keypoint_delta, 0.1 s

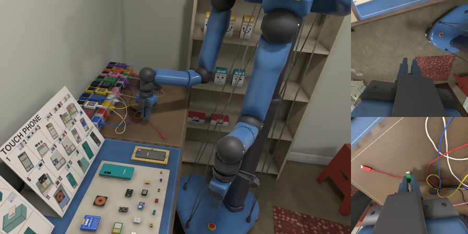R -89 735 1094, 0 100 0, -89 0 45, 11. L 187 679 543, 0 100 0, 49 0 87, 13. Base. Camera 792, 4 55 83, 100 -8 0

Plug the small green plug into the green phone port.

R507496522490501504511501497 L499500500 B500500500
